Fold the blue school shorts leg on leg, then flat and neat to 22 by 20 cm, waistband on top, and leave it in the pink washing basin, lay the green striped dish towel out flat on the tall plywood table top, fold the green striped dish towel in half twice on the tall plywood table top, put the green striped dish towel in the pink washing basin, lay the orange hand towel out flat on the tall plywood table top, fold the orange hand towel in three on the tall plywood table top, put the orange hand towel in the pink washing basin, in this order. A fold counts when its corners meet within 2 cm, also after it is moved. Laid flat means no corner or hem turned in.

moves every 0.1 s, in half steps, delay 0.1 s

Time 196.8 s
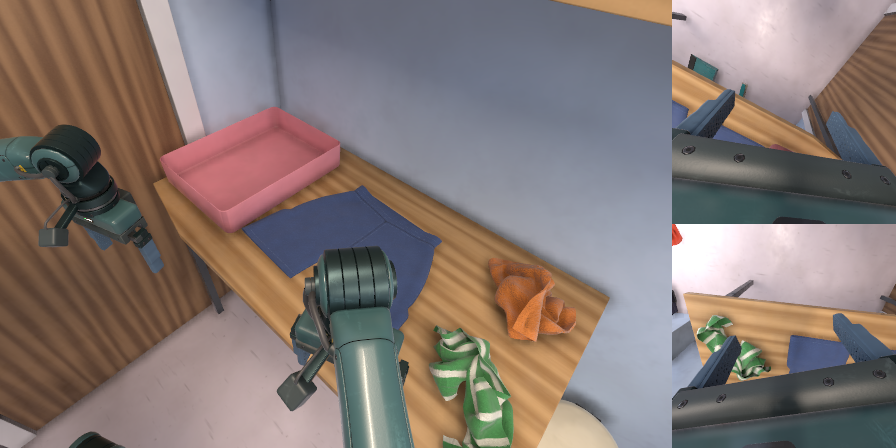C546 R505622297499600500409499541110e508580223 L412626351501600500409501542110e337583348

hold
B504499496
B514496487
B528491474
B540486461
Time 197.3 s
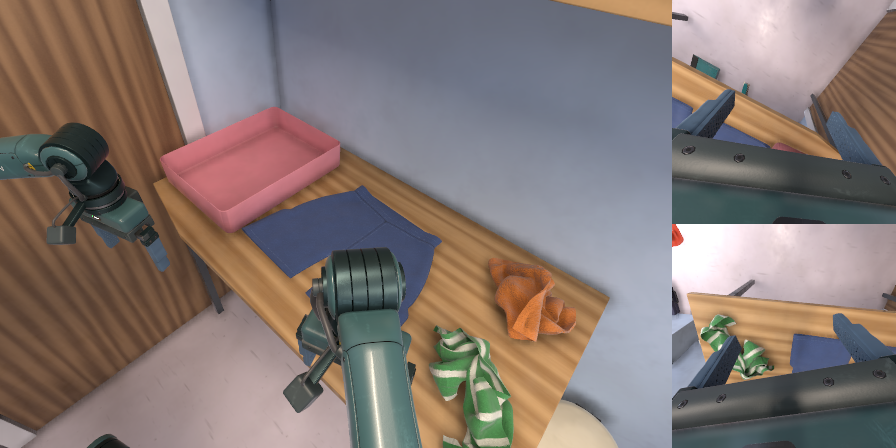C546 R511622296500600500411500545110e511580222 L420626353501600500411501545110e345583354

B550482451
B557480445
B559479443
B557480444
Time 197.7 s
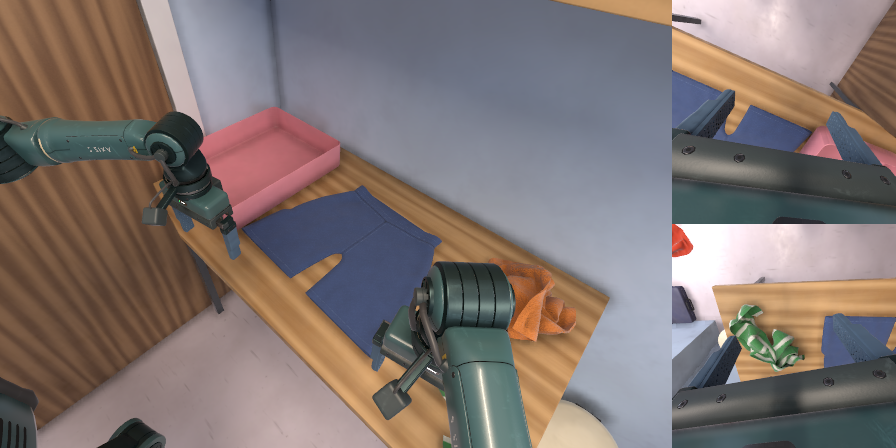C546 R536622291499600500419499558110e524580218 L455626362500600499419501558110e381583374

B552482449
B545485456
B534488467
B521493480
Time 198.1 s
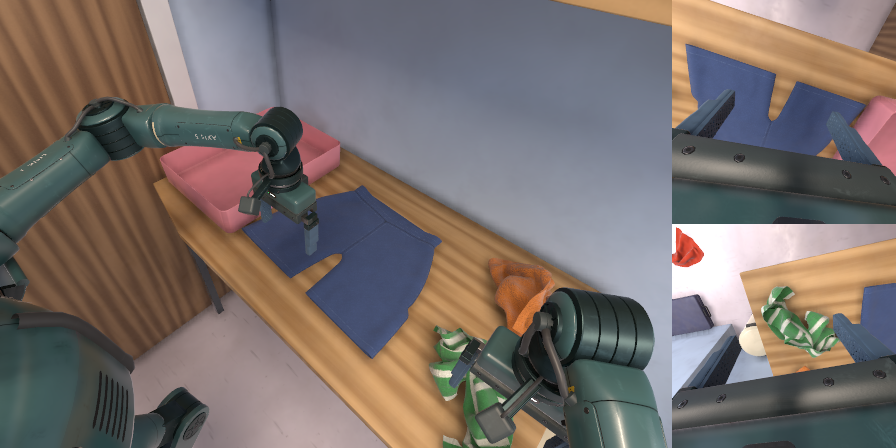C546 R557622284499600500427499568110e535580213 L486626365500600499427500568110e414583386

hold
hold
hold
hold
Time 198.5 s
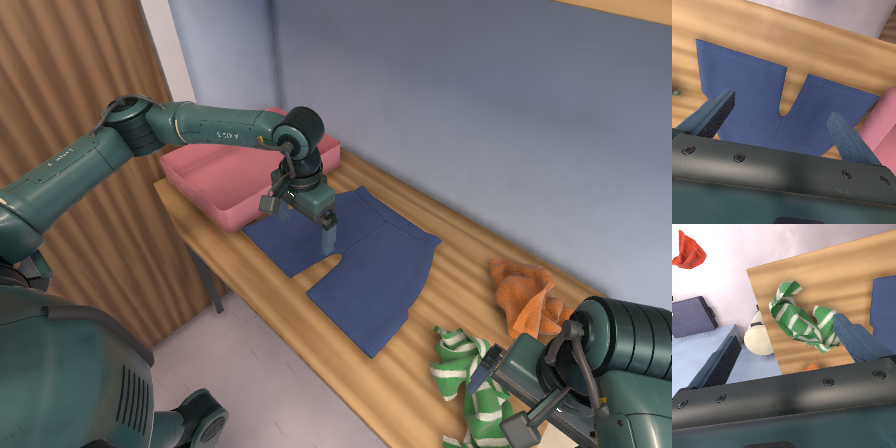C546 R558622283499600500428499569110e536580212 L488626365500600500428501569110e417583387

hold
hold
hold
B505500500
B516499499
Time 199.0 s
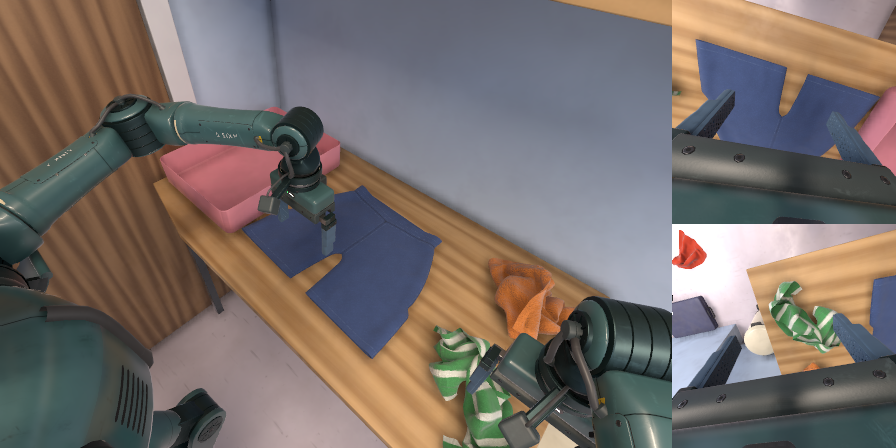C546 R558622283499600500428499569110e537580213 L488626365500600500428501569110e417583388

B532499498
B546498497
B556497497
B560497497
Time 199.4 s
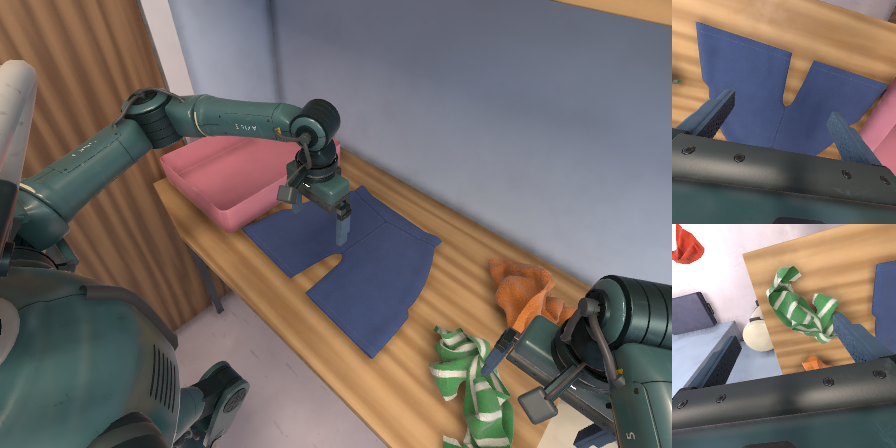C546 R569622292499600500428499570110e549580224 L499626374501600500428501570110e430583400

B560497497
B555498497
B547498498
B534499498
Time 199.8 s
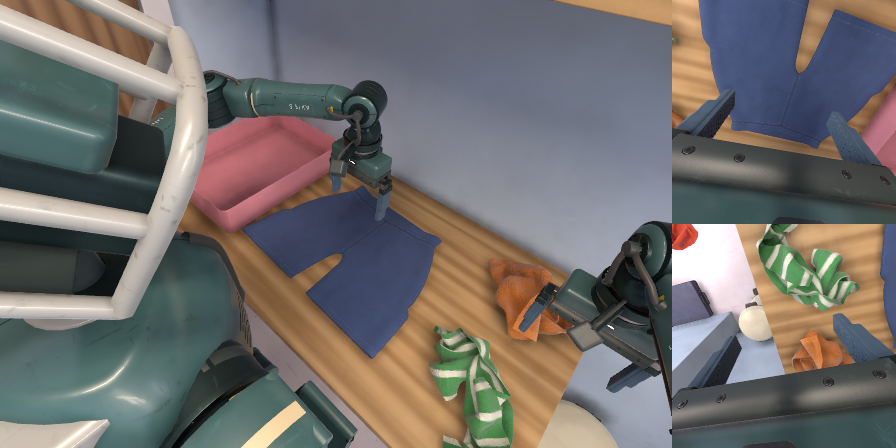C546 R587622308499600500429499570110e565580239 L518626391500600499429501570110e449583416

B519499499
hold
hold
hold
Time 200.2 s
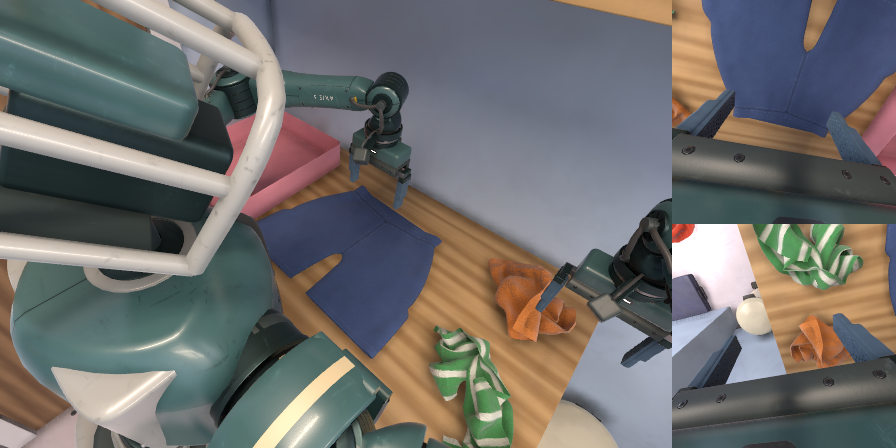C546 R592622312499600500429499570110e569580242 L524626395500600499429501570110e452583419

hold
hold
hold
R492502502 L503500499500494500500
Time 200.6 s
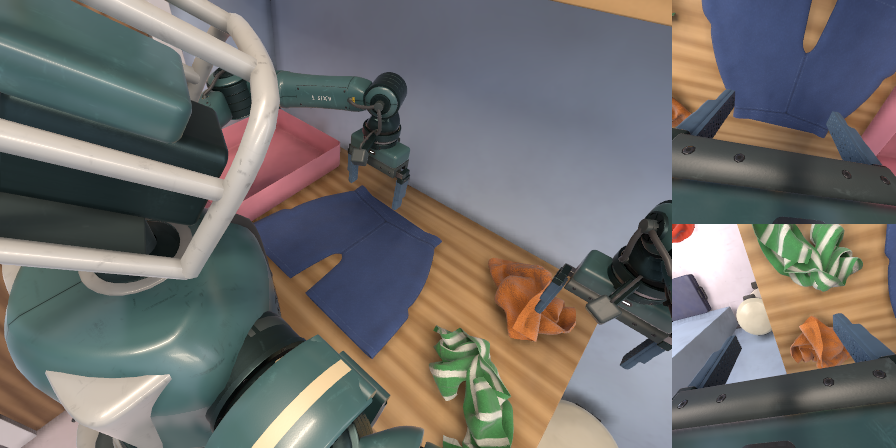C546 R592622312499600500429499570110e569580242 L523626395500600500429501570110e452583419

R485506505500500500496 L506502501499488497496
R477510507 L511504502500480496500
R470512508500500500495 L512506503500474496496
R463514511 L515508502500468496500
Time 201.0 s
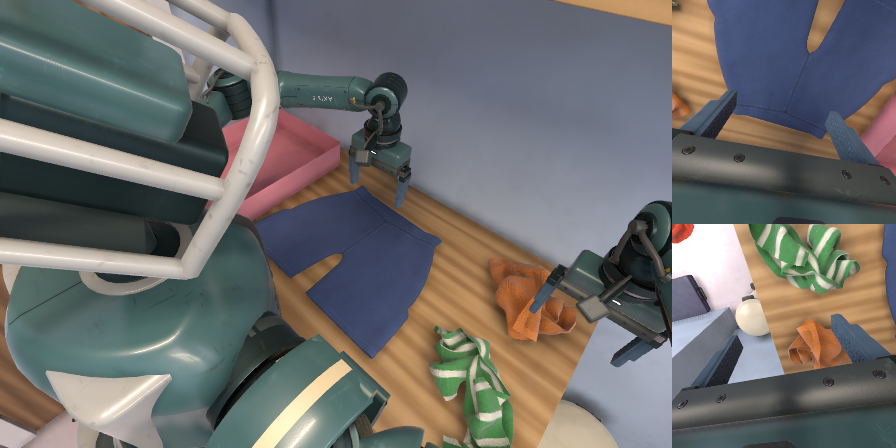C546 R588623313499600500429500570103e569581242 L525626395502600500422502562103e453583419

R458516512500502500496 L517508503500466493496
R457518514 L517510503500464493500
R457518514500500500497 L517510503500462493497
R458518512500500500500 L518510501500462493500
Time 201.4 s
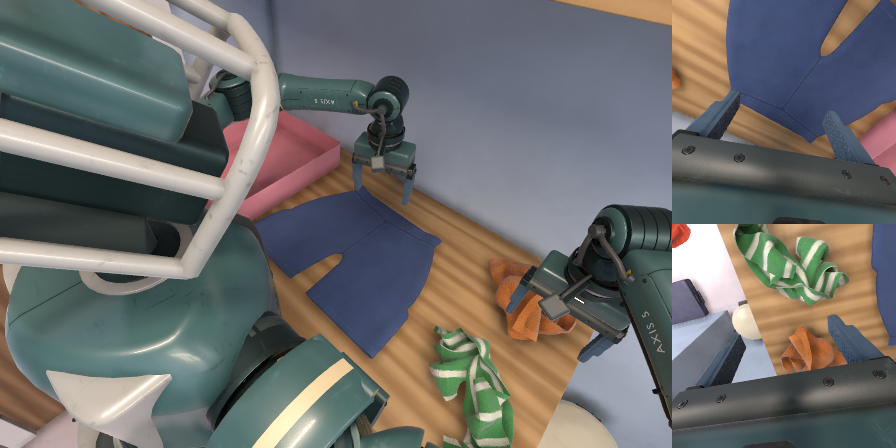C546 R580627316499600500429500571096e569581242 L528628396507600500409506541096e454584418

R459518510500500500496 L517510503501464494496
R461518511 L517512503501464494500
R462518512502502501497 L520512502500464493496
R462518512 L520512502500464493500
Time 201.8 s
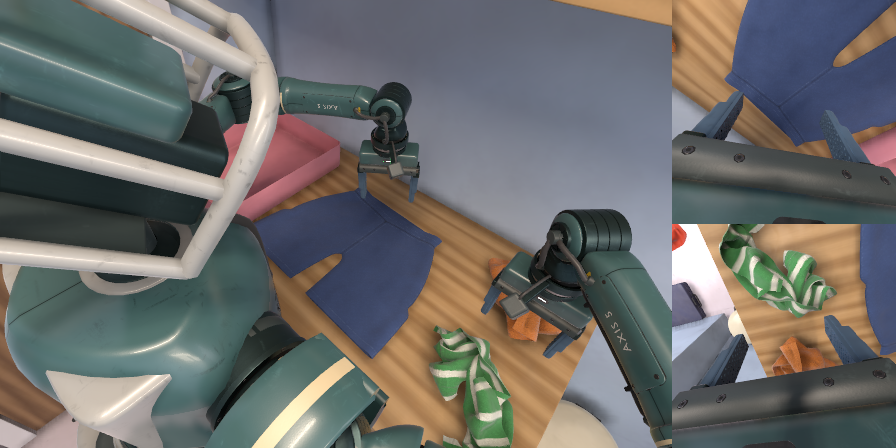C546 R571631318500600500430500571089e570582244 L532631396511599503402510514088e455585418

R461518511500500500496 L518512501500462493497
R463518511 L517512503500462493500
R464518509500500500496e503496514 L517512503500464493496
R466518510e503494514 L519514504500464493500
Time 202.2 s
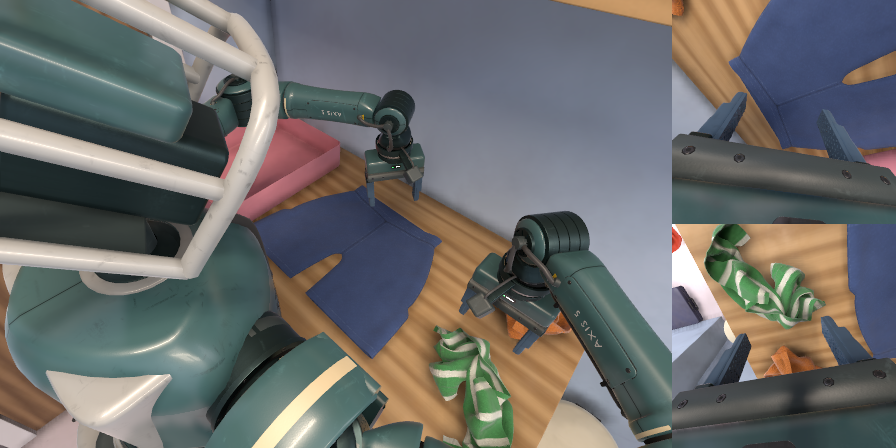C546 R563635321500600500430500571081e571582247 L536633397515599506402515487081e457586417

R466518510500502500497 L518514501499464495497
R466518510 L518514501501464494500
R467518508500500500496 L520514502501462494496
R470518508 L519514504500462493500
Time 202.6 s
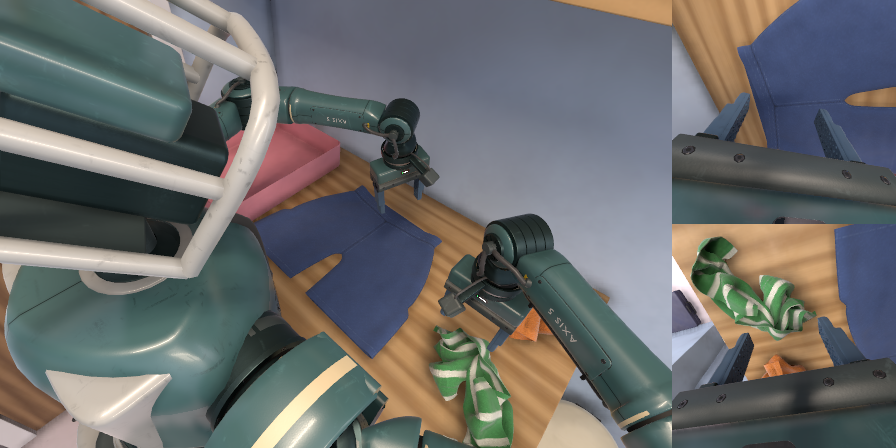C546 R556638323500600500431500572074e572582250 L540636397517598510410519461074e460587415

R471518510500500500497 L518516501500464493497
R472518509500502500500 L517516503501464494500
R473518507502502501497 L517516503500464493497
R473520507 L518514501498464492500
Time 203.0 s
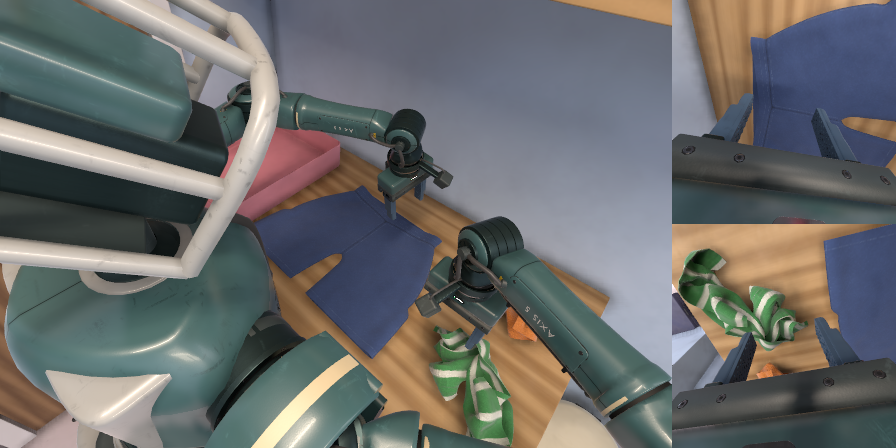C546 R550642325500600500431500573068e573583254 L544639398518597515425523438068e463589413

R473518507502500501497 L518516501496464488497
R474518508 L520518502497466486500
R474518508 L518518501496466488497
R475518506502502501500 L518518501496466488500
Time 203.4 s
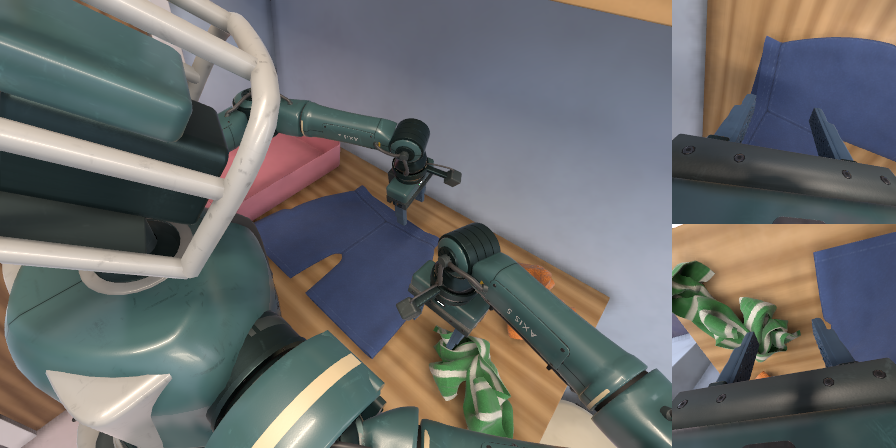C546 R544646326500600501431499573065e574584258 L547643398521596517445527421062e464592412

R475518506502502501495 L517518503494464487500
R475520506501500503500e502500520 L519520504495464485500
R477520507501500503497 L520520502497466486495
R477518507 L518522501496466488500
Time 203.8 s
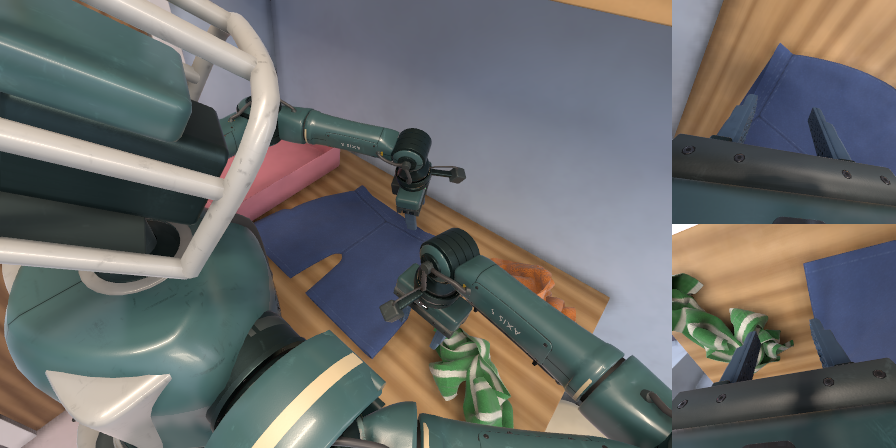C546 R539650328499600501432498573057e574584262 L551647399525595520471527408058e466595410

R478518505502500501497 L518522501496466488497
R478518505502500501500 L517522503496466488500
R478520505503502502500 L518522501497466486500
R478520505 L520524502495464485500
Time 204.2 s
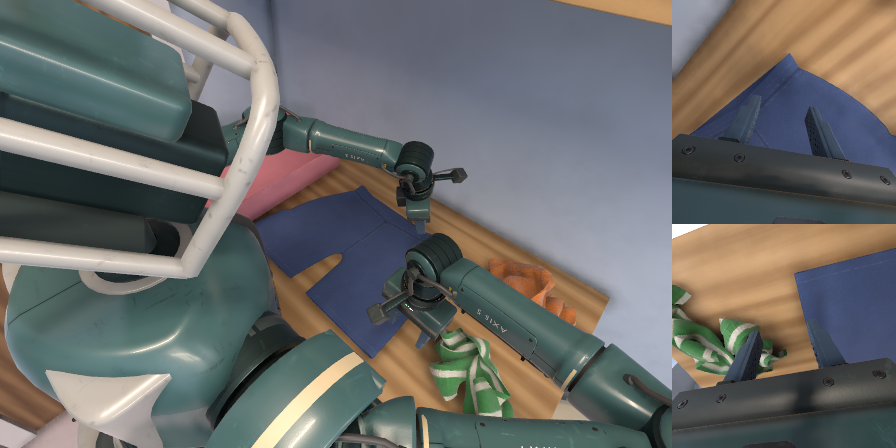C546 R534654329498600502432497573054e575586266 L555652399528593523497525403054e468598408

R479518504502500501495 L518526501494464487495
R481518505 L518524501496466488500
R483518506502500501497 L518524501497466486497
R483520506 L519526504497466486500
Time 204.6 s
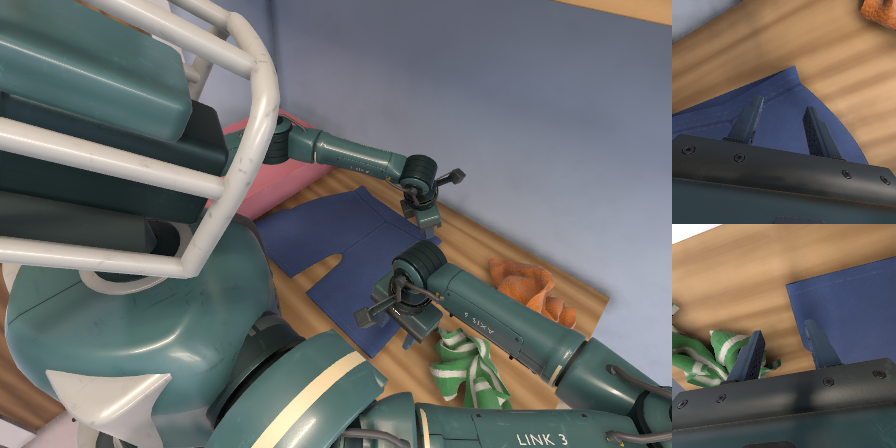C546 R530658330497600503432496574046e575588269 L559657400530591527524521405046e470602405

R482520503501502503500 L520526502496466488497
R484520504 L518526501496466488500
R485520502502500501495 L518526501494466487500
R486516503502500501500 L517524503496468488500
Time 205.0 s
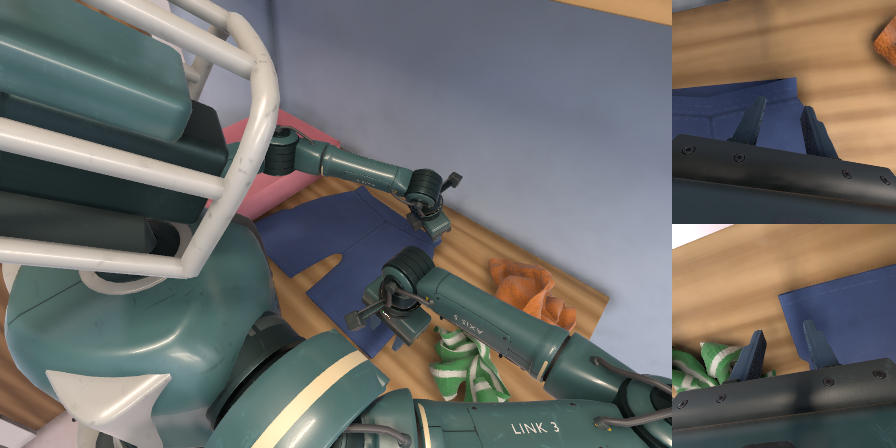C546 R526663331496600504433494574042e575591273 L563663400531589532549514414043e474607401

R489514503 L515520502497472489497
R492512502 L511516502498478492500
R495508501502500501500 L506512501499486495500
R497504501 L504506500499492497500
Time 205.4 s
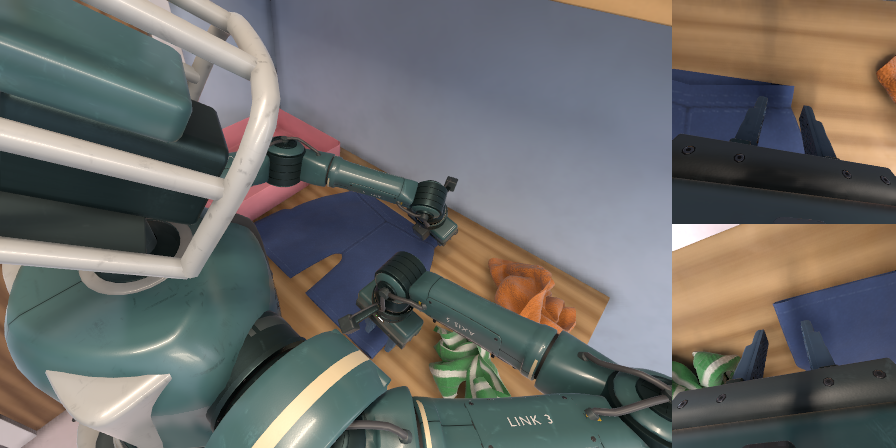C546 R524666331496600505433494574041e575593274 L566667401531588536565508425040e476609397

hold
hold
hold
R500502500 L500502500
R500508500 L502504501
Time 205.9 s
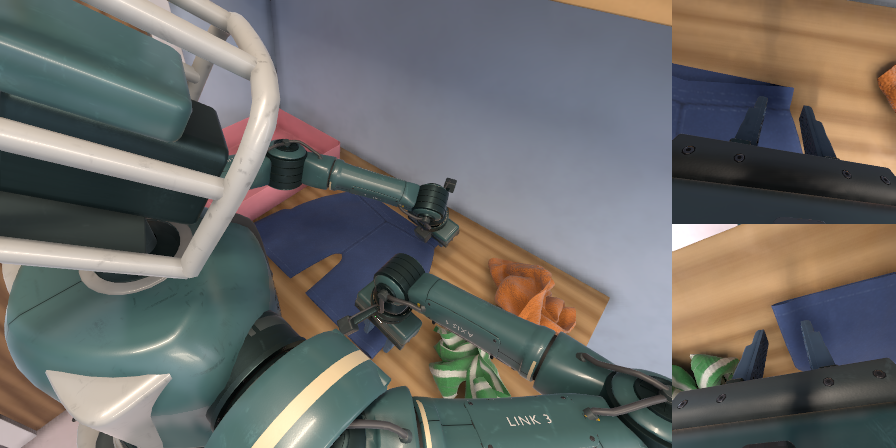C546 R524666332495600505433493574041e575593274 L566667401530588536567507426040e476609397

R500512500 L501508503
R500512500 L502508504
R499510502 L502510504
R499510502 L502510504
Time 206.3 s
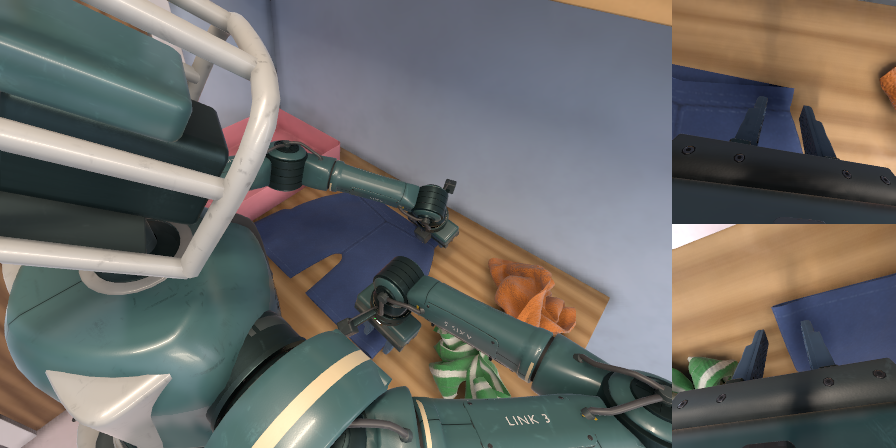C546 R524668331495600505433493574041e575594275 L567669401530588536567507426040e477610396

R499512502 L502510504
R500512500 L503508502
R500512500 L503508502
R499512502 L502508501
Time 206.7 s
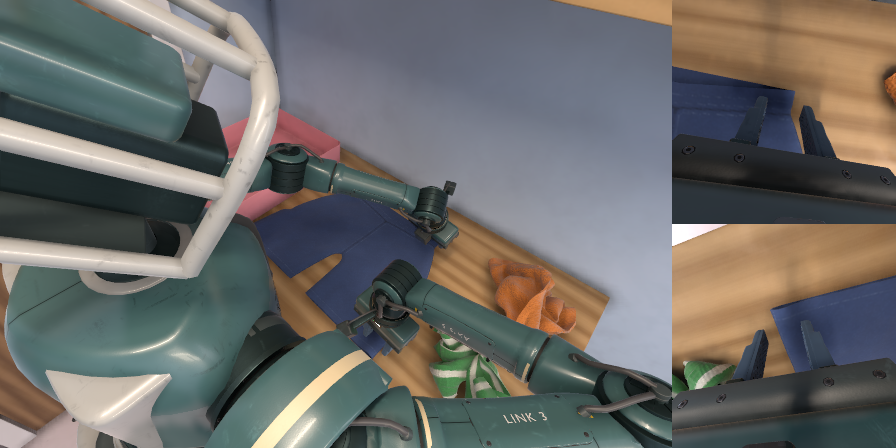C546 R523671332495600505433493574041e575596275 L567671402530588536567507426040e477611395

R499512502 L501508503
R500512500e499500506 L502508504
R498512499 L502508504
R499510502 L502510504498502499500
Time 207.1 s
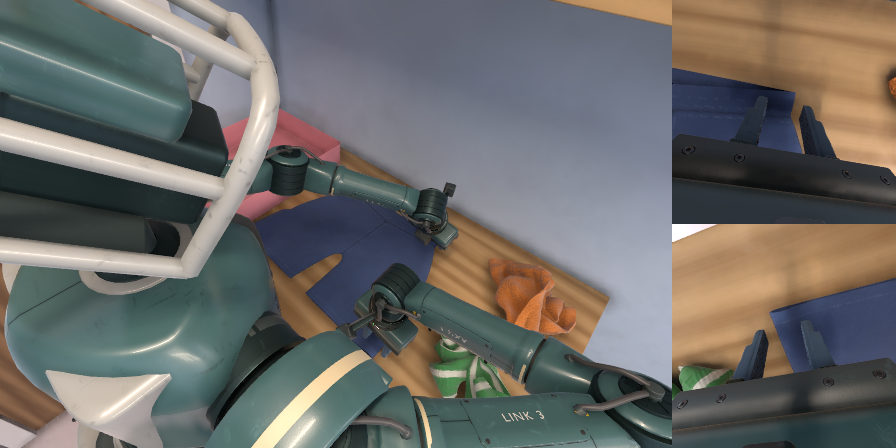C546 R523673332495600505433493574041e575596276 L568673402530588536567507426040e477612394

R499510502 L502508504
R500508500 L502506504
hold
hold
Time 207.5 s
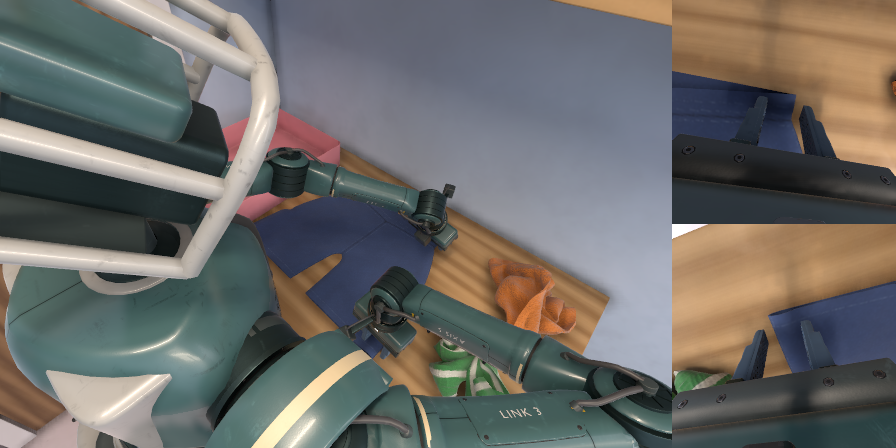C546 R523675332495600505433493574041e575597277 L568674403531588535566507425040e477612394

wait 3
R500502500 L500502500
R500504500 L501504503
R500506500 L501506503
R500506500 L502506501
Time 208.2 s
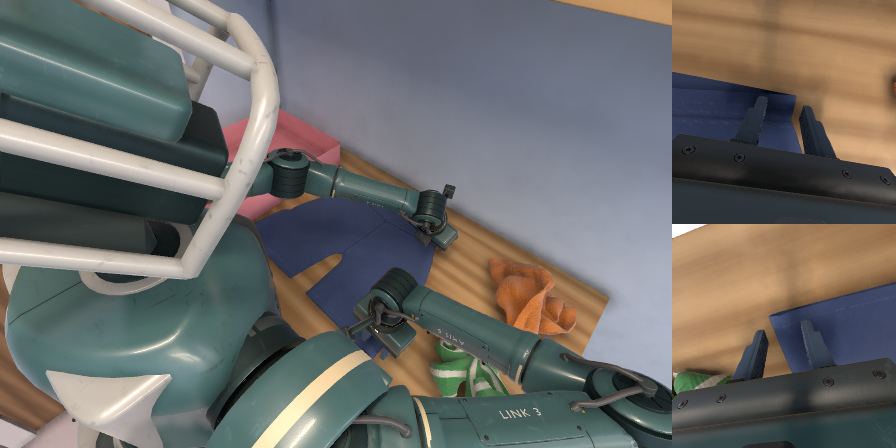C546 R523676332495600505433493574041e574598277 L568675403531588535566506425040e477613393

R499506502 L502506501
R499504502 L502504501
R500504500 L502504501
R500506500 L503506502
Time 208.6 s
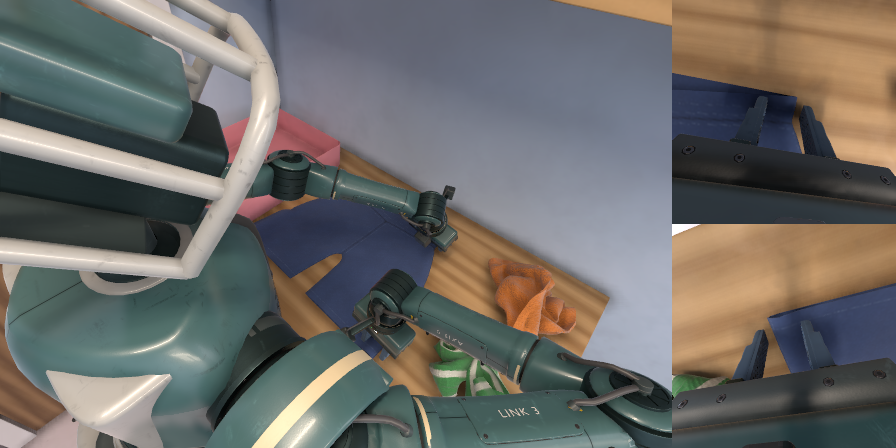C546 R523677332495600505433493574041e574598277 L569676404531588535566506425040e478613393

R500506500 L502506504
R500506500 L501506503
L501506503
hold
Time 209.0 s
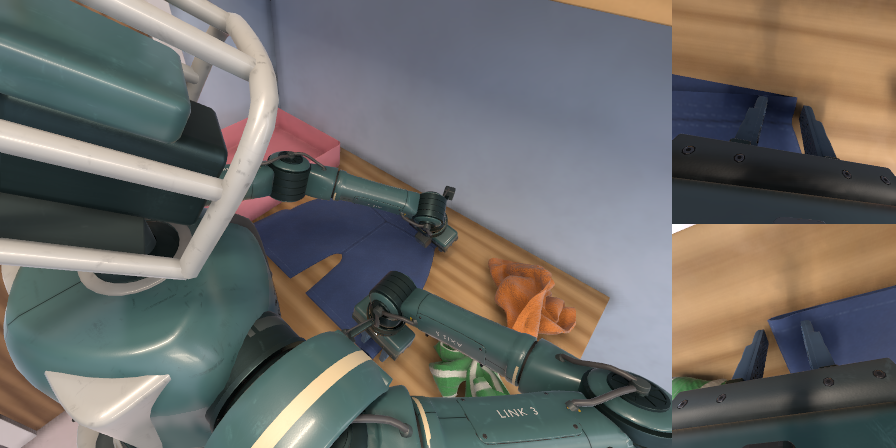C546 R523678332496600505433493574041e574599277 L569676404531588535566506425040e478613392

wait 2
R499502502
R499506502
hold
R502506501
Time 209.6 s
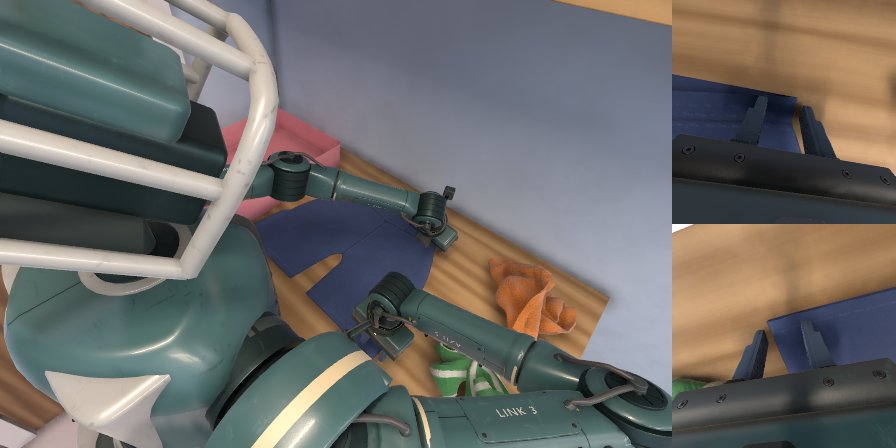C546 R523679332495600505433493574041e574599277 L569676404531588535566506425040e478613392

R502506501
R502508501
hold
R502506501
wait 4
R502504501502502501494 L501506503502500501495
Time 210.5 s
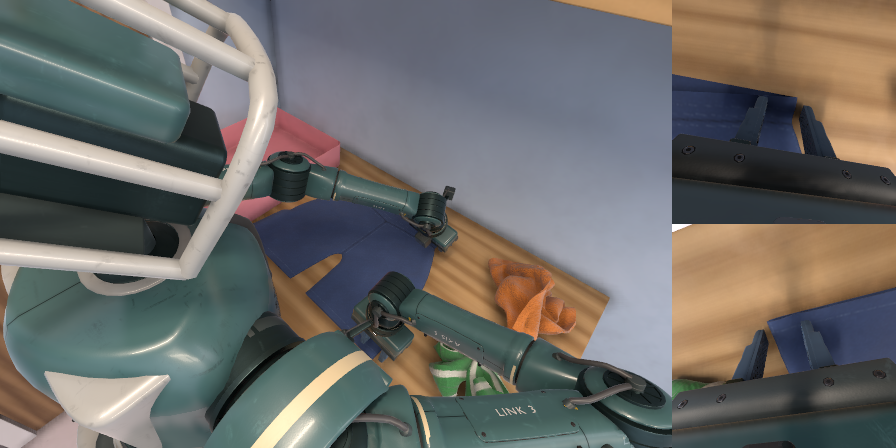C546 R523679332496600505433494574041e574600278 L569676404531588535566506425040e478613392

hold
R499504502502500501500
hold
R499506502500500500495 L500506504500498500495
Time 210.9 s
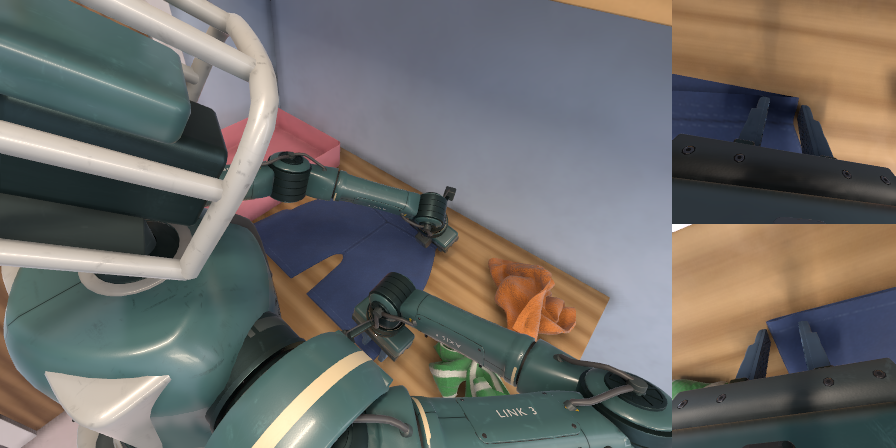C546 R523679332496600505433494574036e574600277 L569676404531588536566507425035e478613392

hold
R501504503502500501490 L501506503500500500491
R501504503502500501490
hold
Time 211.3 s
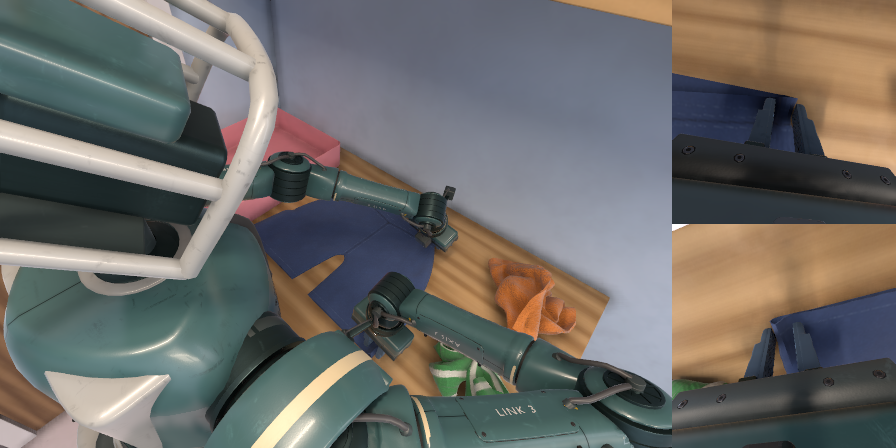C546 R523679332496600505433493574022e574600278 L569676404531588536566507426022e478613392

R500506500500500500503 L500506500500500500503
R500506500500500500497 L500506500500500500497
L502508501
hold
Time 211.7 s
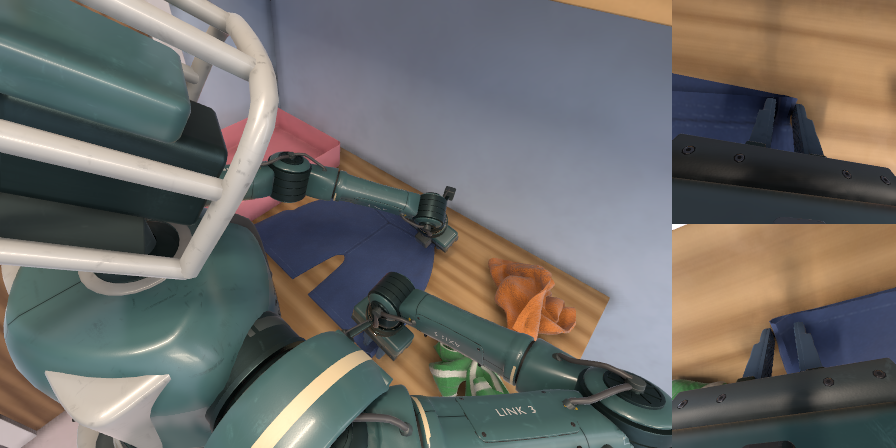C546 R523679332496600505433493574021e574600278 L569676404531588537566507426020e478613392

L500506500
R500504500499500502491 L500506500498500499493
L500508500
R501506498
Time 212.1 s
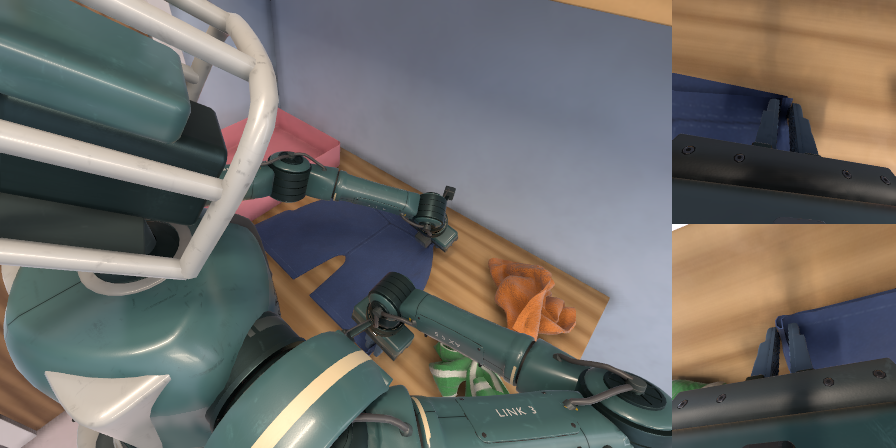C546 R523679332495600505433493574012e574600278 L569676404532588536566507426014e478613392

R501506498500500500503
R501506498500500500497 L500508500497500501496
hold
hold
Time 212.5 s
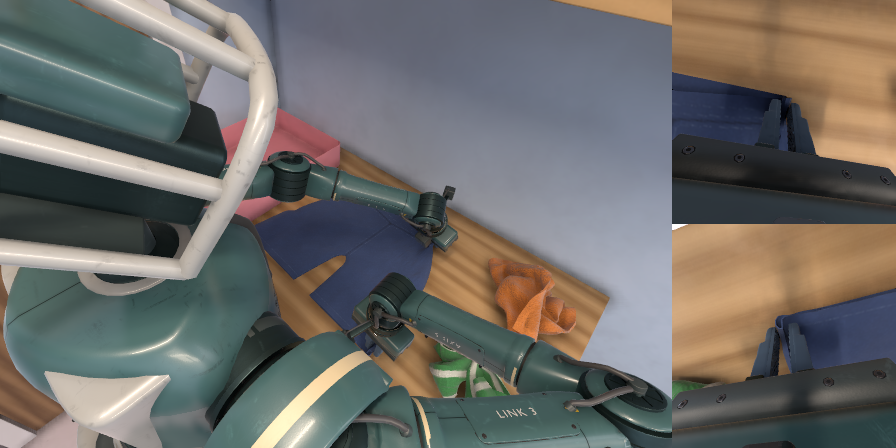C546 R523679332495600506433492574010e574600277 L569676404531588536566507426010e478613392

R501506498498500499500
R501506498498500499496 L501508498500500500496
hold
L500508500
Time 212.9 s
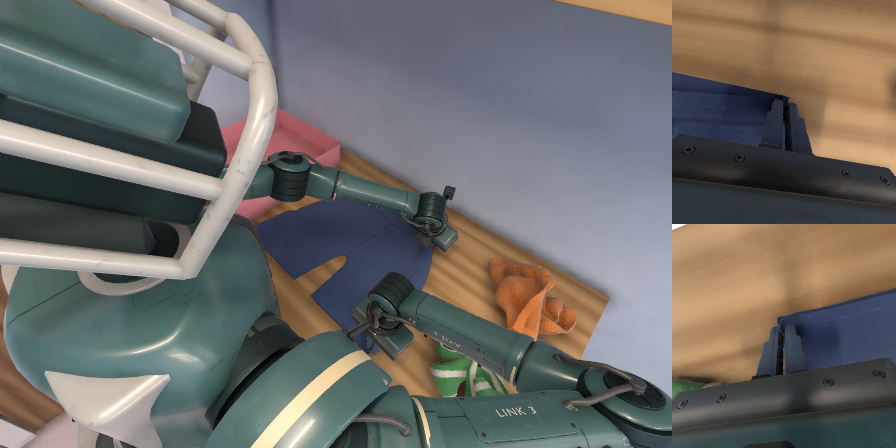C546 R523679332496600506433493574005e574600277 L569676404532588536566507426005e478613392

R501506498498500499503
R501506498497500501495
L500508500499500502490
R501506498500500500500
hold
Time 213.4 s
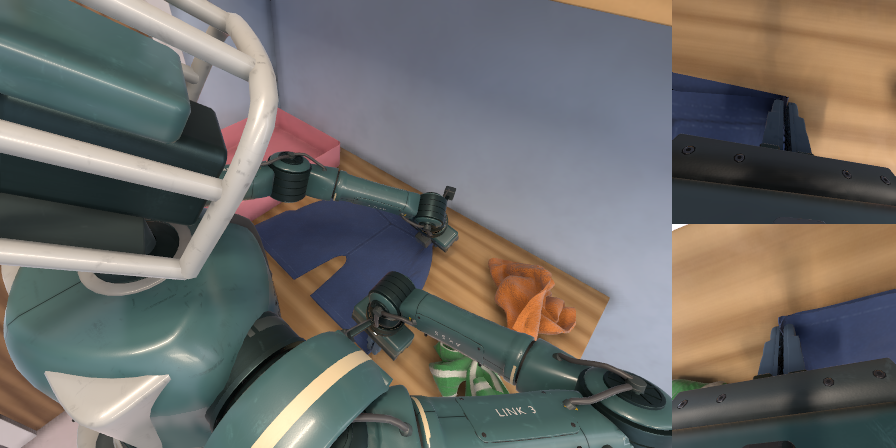C546 R523679332496600505433493574003e574600277 L569676404531588536566507426004e478613392

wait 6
R501502498 L500504500
R502496497 L500498500
R505492496 L504494498
R506488494 L506490494
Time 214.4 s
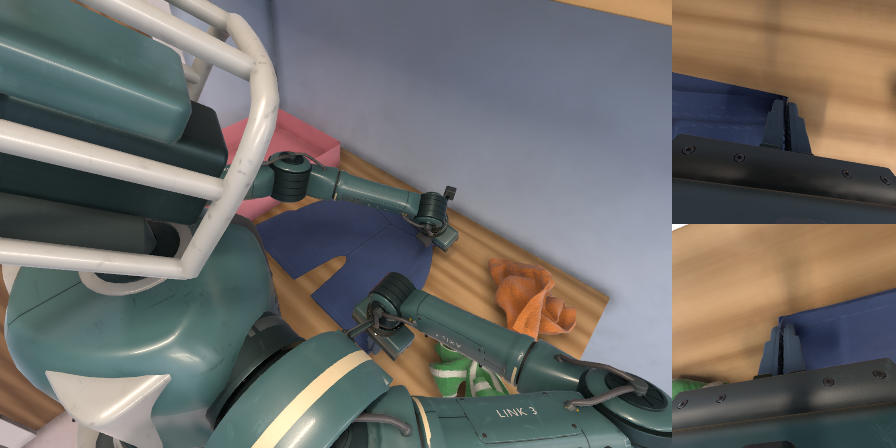C546 R523678332496600506433493574003e574599277 L569676404531588536566507426004e479613392

R511488486 L513490487
R518490478 L519492481
R520488475 L521492477
R516484481 L516490481
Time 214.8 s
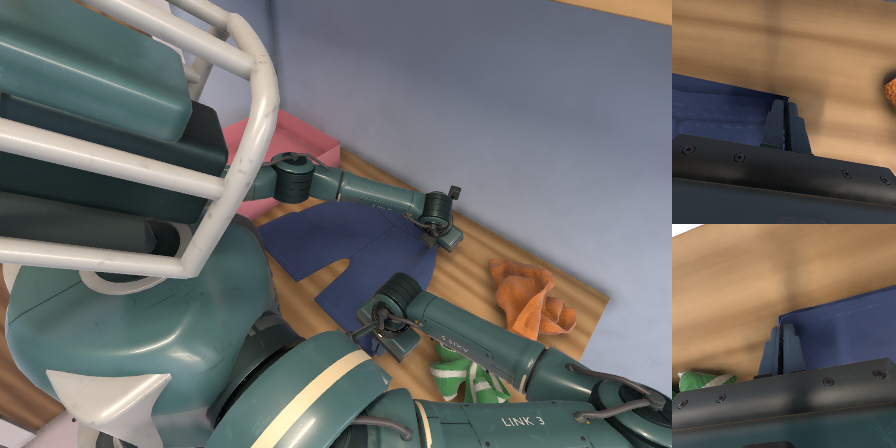C546 R526676329496600506433493574003e575597270 L572674401531588536566507425004e482612387

R506476494 L507486492
R494468506 L498480503
R488464512 L494478510
R486464515 L494480510
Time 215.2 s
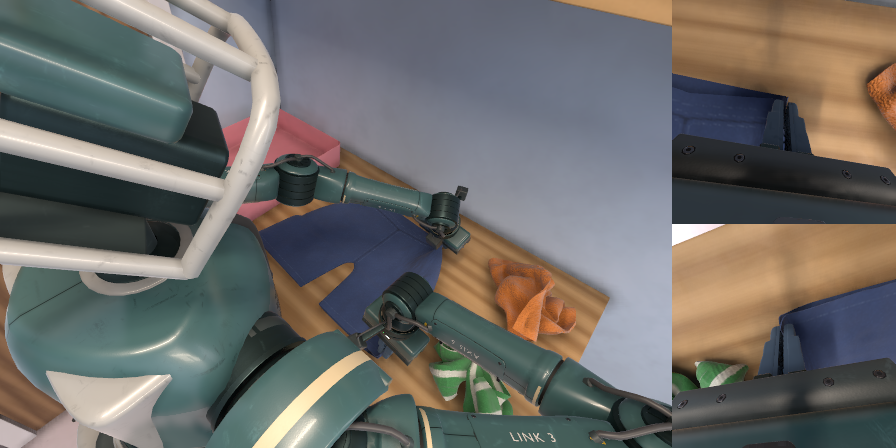C546 R526670328496600506433493574003e575594270 L573670400531588536566507425004e482610388

R485466517 L493486508
R484468519 L494488506
R484468519 L493490508
R483468520 L494490506
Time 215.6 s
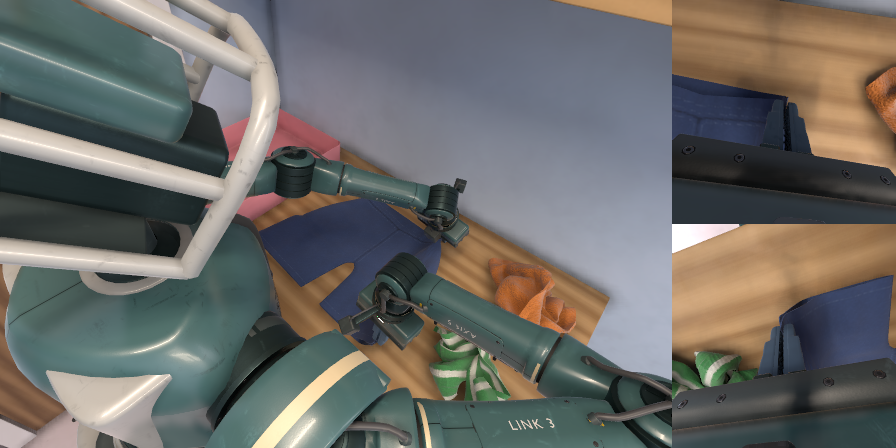C546 R523663332496600505433493574003e575591275 L572667401531588536566507425004e480609391

R481470519 L494490506
R480470521 L495490504
R482472522e494476534 L496492507
R482472522e490476536 L496492507
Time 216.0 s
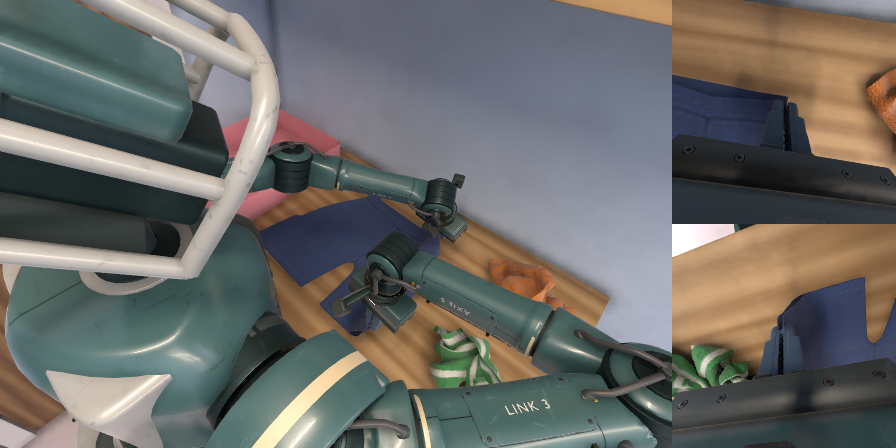C546 R520656336495600506433493574003e574587282 L570665402531588536566507426004e479608393

R482472522 L494492506
R479472523 L494492506498500499500
R479472523498500499500 L493488508
R479474523497500498500 L493488508497500498500
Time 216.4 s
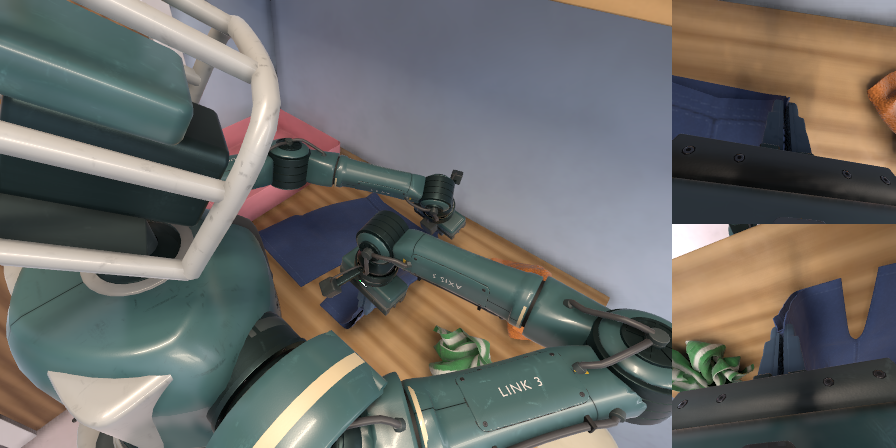C546 R516650341496600505433493574003e572583289 L569663404531588535566506425004e477607396

R481474524497500498500 L493490508
R481474524497500498500 L493490508497500498500
R479474523497502498500 L491490507
R479476523 L490490508497500498500
